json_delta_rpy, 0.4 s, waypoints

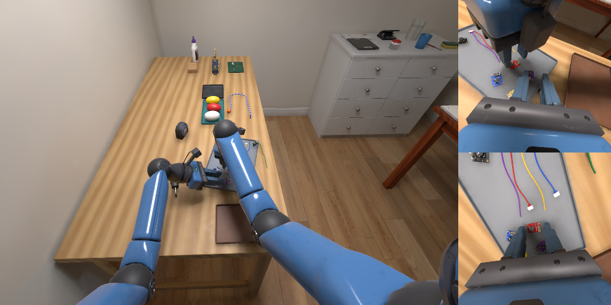R 671 -124 41, 17 -11 -98, -56 -83 0, 38. L 611 -68 54, 10 -84 -53, -99 -12 1, 26. Camera 110 -15 707, 69 -13 -72, -18 -98 0

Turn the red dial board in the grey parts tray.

{"right": {"position": {"x": 5.3, "y": 0.0, "z": -21.0}, "rotation": {"roll": -0.1, "pitch": -0.5, "yaw": -0.1}}, "left": {"position": {"x": -0.1, "y": 0.0, "z": 0.1}, "rotation": {"roll": -0.1, "pitch": 0.0, "yaw": 0.1}}}
